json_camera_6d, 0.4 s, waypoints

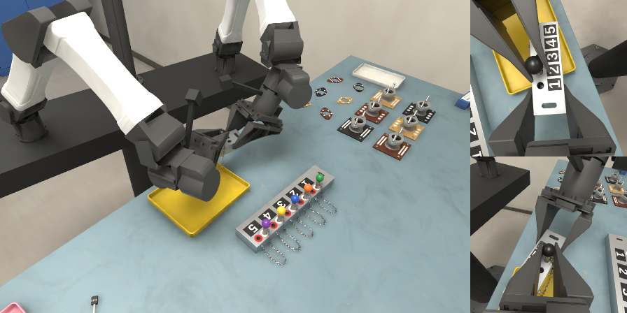R -28 -51 690, 47 -21 85, 84 39 -37, 16. L -9 -39 734, -45 80 40, -53 -60 60, 40. Camera 565, 4 -73 -68
{"right": {"position": [-0.028, -0.051, 0.690], "rotation": [0.256, -0.896, -0.364, 0.843, 0.391, -0.370], "gripper": 0.016}, "left": {"position": [-0.009, -0.039, 0.734], "rotation": [-0.716, -0.058, -0.696, -0.534, -0.597, 0.599], "gripper": 0.040}}

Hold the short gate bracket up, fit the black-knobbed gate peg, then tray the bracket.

{"right": {"position": [-0.028, -0.050, 0.691], "rotation": [0.265, -0.893, -0.364, 0.840, 0.399, -0.367], "gripper": 0.037}, "left": {"position": [-0.009, -0.040, 0.734], "rotation": [-0.715, -0.060, -0.697, -0.533, -0.598, 0.598], "gripper": 0.030}}
